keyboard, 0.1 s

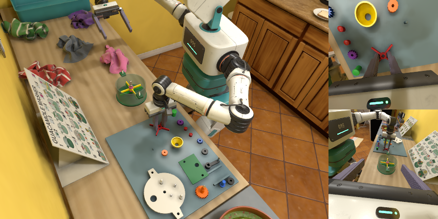R -198 651 1073, 49 43 -76, -84 0 -54, 128. L 26 869 656, 0 100 0, -88 0 -47, 29. Base. Camera 893, 4 75 66, 100 -6 0

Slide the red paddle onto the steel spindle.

L> a1 r17 w2 x29
